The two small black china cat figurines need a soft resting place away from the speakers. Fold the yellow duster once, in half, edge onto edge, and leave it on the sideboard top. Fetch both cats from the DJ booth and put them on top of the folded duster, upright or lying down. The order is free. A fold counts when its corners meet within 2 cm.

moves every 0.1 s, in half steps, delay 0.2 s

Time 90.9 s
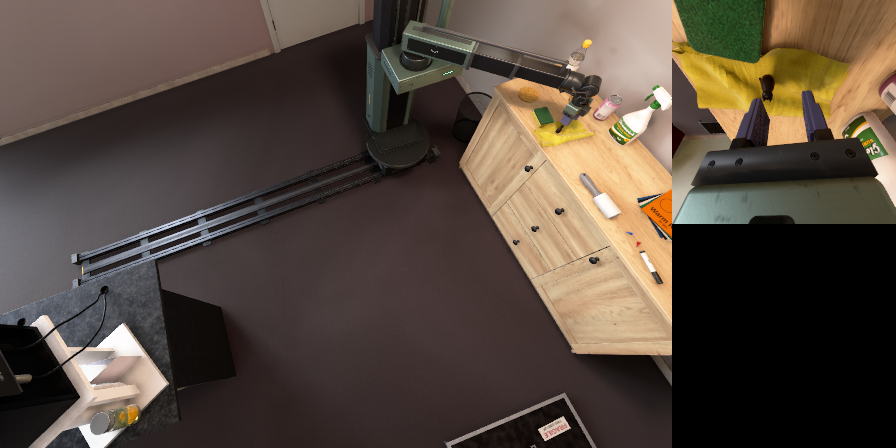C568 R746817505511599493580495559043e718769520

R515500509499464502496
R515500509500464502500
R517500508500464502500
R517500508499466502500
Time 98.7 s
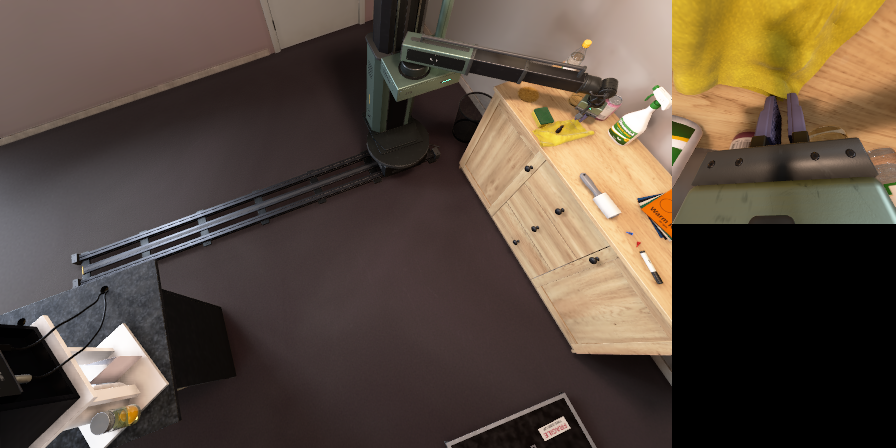C568 R769829518502600503422500563012e744781526

hold
hold
hold
R495500503502500500518
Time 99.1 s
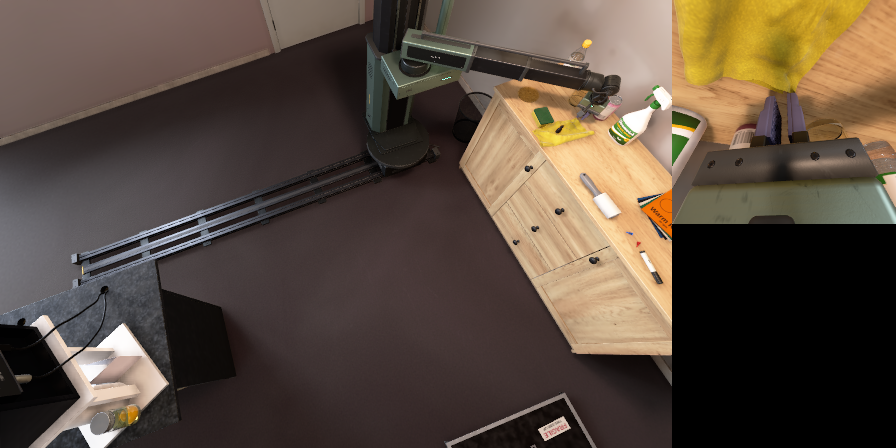C568 R769827518502600503422500563012e744778526

R489500507502500500534
R489500507
R491500506
R495500505
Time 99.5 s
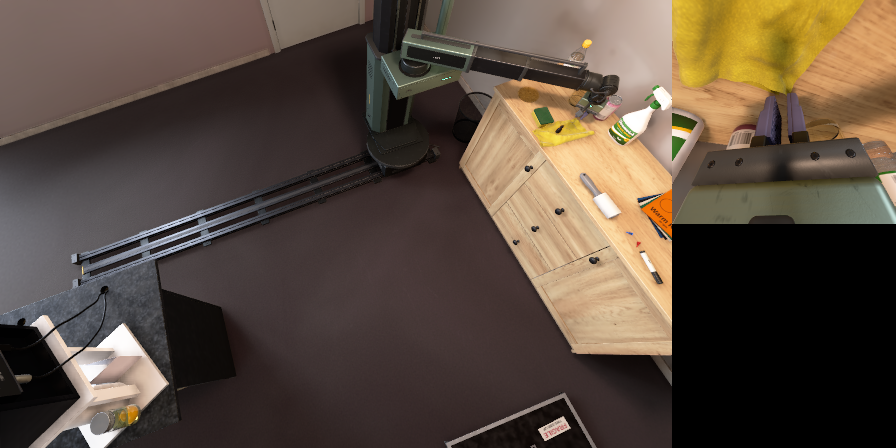C568 R767827519502600504422500563012e743778526

hold
R500500500
hold
hold
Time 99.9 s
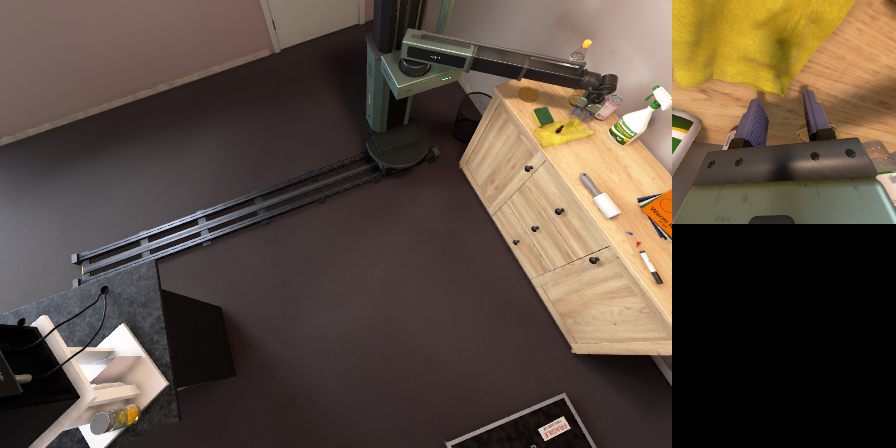C568 R766827520502600504422500563046e742778527

hold
R500504500
R500516500e498516500
R500526500e498526500
R500526500e498526500
R500514500
